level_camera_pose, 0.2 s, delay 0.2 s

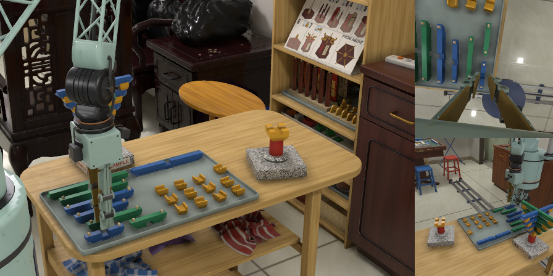R -258 849 1352, 1 100 0, 50 0 -87, 28. Base. Camera 923, 0 43 90, 100 1 0
R435712588501600500550500413028 B500500500

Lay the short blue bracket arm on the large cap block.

R435713588500600500550500413028
